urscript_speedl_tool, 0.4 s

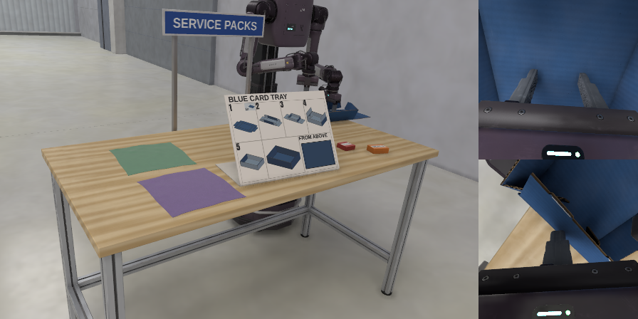R 383 425 2009, 0 100 0, 99 0 -16, 0. L 540 518 2077, 0 100 0, -49 0 87, 60. Base. Camera 533, 2 37 93, 100 -7 0

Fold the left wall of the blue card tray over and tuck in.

speedl(in_tool([-0.016, 0.028, 0.010, 0.01, 0.01, -0.64]), a=5) # right
rq_move(255) # right
speedl(in_tool([0.000, 0.000, 0.000, 0.00, 0.00, 0.00]), a=5) # left
rq_move(116) # left
set_base([0.000, 0.000, 0.000])
